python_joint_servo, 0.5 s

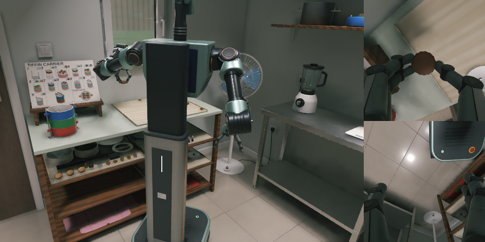R joints -51 17 139 11 -87 -77, 161 -267 794, 0 0 -100, 0 100 0, 126, tips 0 -75 146, 12 74 147, -12 74 147. L joints 23 62 86 57 -105 100, 477 588 1026, 8 7 -99, 26 -96 -5, 32, tips 0 25 145, 12 -24 147, -12 -24 146. Torso joints 742. Base. Camera -1117 -408 1465, 88 29 -38, 33 -95 3
right.servo_j([-0.885, 0.302, 2.425, 0.190, -1.519, -1.344])
right.gripper.move(0.126)
right.move_thumb(0.000, -0.075, 0.146)
right.move_index(0.012, 0.074, 0.147)
right.move_middle(-0.012, 0.074, 0.147)
left.servo_j([0.393, 1.085, 1.495, 0.987, -1.833, 1.739])
left.gripper.move(0.032)
left.move_thumb(0.000, 0.025, 0.145)
left.move_index(0.012, -0.024, 0.147)
left.move_middle(-0.012, -0.024, 0.146)
torso.move(0.742)
base.move(0.000, 0.000, 0.000)

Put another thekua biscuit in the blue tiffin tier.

right.servo_j([-0.874, 0.308, 2.419, 0.198, -1.524, -1.341])
left.servo_j([0.408, 1.067, 1.488, 0.966, -1.844, 1.732])
left.gripper.move(0.017)
left.move_thumb(0.000, 0.016, 0.142)
left.move_index(0.012, -0.015, 0.145)
left.move_middle(-0.012, -0.018, 0.144)
base.move(-0.139, 0.001, 0.247)
